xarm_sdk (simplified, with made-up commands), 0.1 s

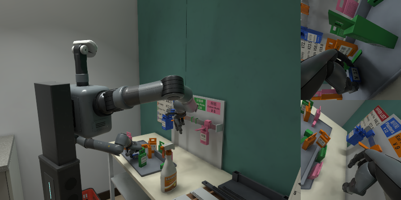R 539 -284 231, 12 -13 -98, 71 70 0, 27, tips 17 16 123, 26 77 125, 6 44 74, -13 40 66. L 403 -14 30, 27 43 -86, -93 36 -11, 24, tips 16 -19 124, 26 -75 125, 6 -44 75, -13 -40 67. Base. Camera -526 -975 667, 74 65 -18, 66 -75 -2
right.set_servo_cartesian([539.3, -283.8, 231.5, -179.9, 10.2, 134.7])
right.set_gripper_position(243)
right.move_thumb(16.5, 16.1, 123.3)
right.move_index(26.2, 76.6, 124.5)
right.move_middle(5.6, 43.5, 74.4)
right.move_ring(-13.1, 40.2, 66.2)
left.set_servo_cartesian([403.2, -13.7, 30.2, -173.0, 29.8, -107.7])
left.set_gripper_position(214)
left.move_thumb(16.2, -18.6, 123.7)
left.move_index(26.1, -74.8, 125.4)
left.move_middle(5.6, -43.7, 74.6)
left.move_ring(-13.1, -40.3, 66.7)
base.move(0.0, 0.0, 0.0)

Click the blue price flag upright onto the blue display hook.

right.set_servo_cartesian([539.3, -283.6, 231.4, -179.8, 10.2, 134.7])
right.set_gripper_position(240)
right.move_thumb(16.6, 15.9, 123.3)
right.move_index(26.6, 76.6, 124.5)
right.move_middle(5.6, 43.5, 74.5)
right.move_ring(-13.4, 40.0, 65.4)
left.set_servo_cartesian([403.0, -13.3, 29.2, -172.9, 29.8, -107.5])
left.set_gripper_position(81)
left.move_thumb(17.1, -25.6, 122.7)
left.move_index(25.0, -65.8, 123.4)
left.move_middle(5.6, -43.7, 73.6)
left.move_ring(-13.1, -40.3, 65.7)
